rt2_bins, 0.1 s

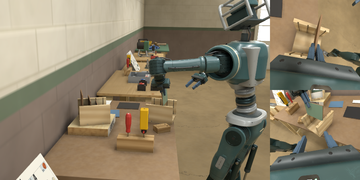R 425 -151 208, 25 81 -53, 95 -30 -1, 60. L 488 85 191, 15 -55 -82, -91 -41 11, 5. Base. Camera -550 1544 680, 64 -72 -25, -75 -67 1

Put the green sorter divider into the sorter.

0 128 128 128 128 128 128 117 126 127 127 131 123 128 255 128 128 128
